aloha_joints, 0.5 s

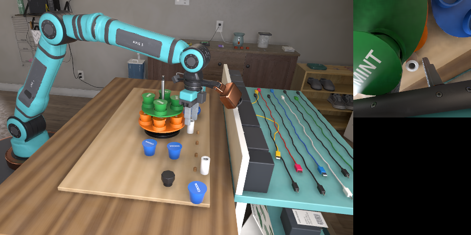R joints 21 28 72 0 80 10, 877 -306 67, 0 0 -100, 50 86 0, 42. Camera 820 -1137 492, 0 89 -45, 100 2 4
[0.359, 0.490, 1.249, 0.004, 1.398, 0.168, 0.38]

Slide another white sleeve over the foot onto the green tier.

[0.360, 0.489, 1.251, 0.005, 1.395, 0.167, 0.27]
